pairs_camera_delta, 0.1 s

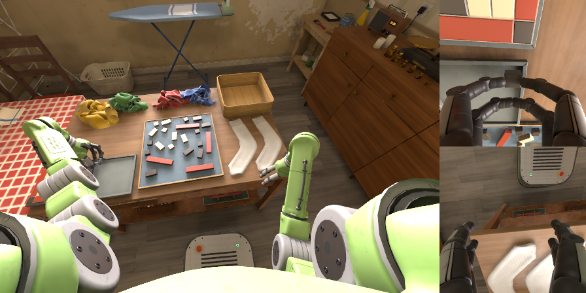R 260 138 716, 0 55 84, -100 6 -4, 126, tips 18 -74 147, 18 74 147, -18 74 147, -18 -74 147. L -582 68 792, 16 50 85, -16 -84 53, 20, tips 18 17 131, 18 -18 131, -18 -6 130, -18 6 130. Base. Camera 746, 0 -55 -84

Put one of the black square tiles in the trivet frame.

R: position x=+0 y=+0 z=+0 rotation rx=-0.1 ry=+0.0 rz=+0.0 | L: position x=+0 y=+5 z=+8 grip=-15 thumb thumb_x=+0 thumb_y=-8 thumb_z=-4 index index_x=+0 index_y=+12 index_z=-6 middle middle_x=+0 middle_y=+10 middle_z=-6 ring ring_x=+0 ring_y=-10 ring_z=-6 | base forward=+0 left=+0 turn_left=+0.0
